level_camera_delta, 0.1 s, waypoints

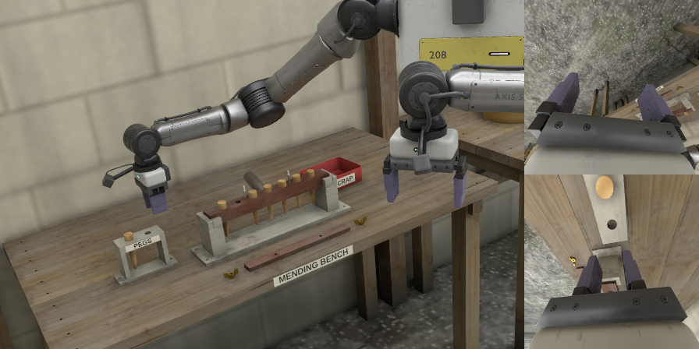R -355 686 1486, 1 100 0, -50 0 87, 35. L 203 474 953, 0 100 0, -91 0 42, 94. Base. Camera 862, -5 39 92, 99 13 0

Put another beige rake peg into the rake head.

R441508470500499501500 L500501500500500500500 B500500500
